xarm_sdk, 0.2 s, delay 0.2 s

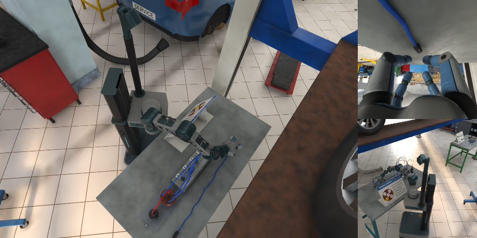R 695 -203 55, 61 50 -62, -10 82 56, 43, tips 0 -31 158, 31 0 157, 0 31 158, -32 0 158. Base. Camera 264 -809 1363, 1 52 -86, 100 6 4
arm.set_servo_cartesian([695.3, -202.7, 54.9, 137.9, 33.6, 160.7])
arm.set_gripper_position(230)
arm.move_thumb(0.0, -31.1, 157.5)
arm.move_index(30.9, 0.0, 157.3)
arm.move_middle(0.0, 31.2, 157.5)
arm.move_ring(-31.7, 0.0, 157.7)
base.move(0.0, 0.0, 0.0)

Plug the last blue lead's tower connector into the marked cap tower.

arm.set_servo_cartesian([694.1, -203.2, 37.3, 138.0, 34.1, 164.4])
arm.move_thumb(0.0, -31.0, 157.6)
arm.move_index(31.3, 0.0, 157.5)
arm.move_middle(0.0, 31.6, 157.6)
arm.move_ring(-31.6, 0.0, 157.7)
base.move(0.1, 0.0, 0.0)
